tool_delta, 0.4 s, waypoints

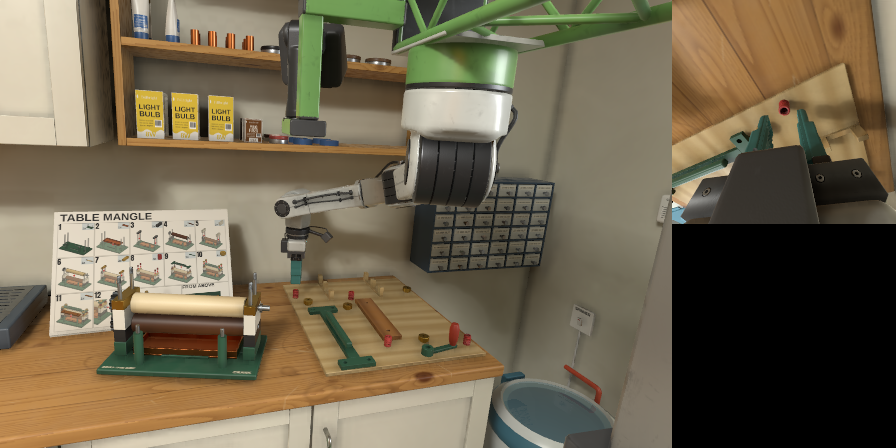R -91 448 1170, 0 100 0, -3 0 100, 34. Base. Camera 1423, 1 23 97, 100 -6 0

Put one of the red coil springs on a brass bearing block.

R500500549501501500500 B500500500
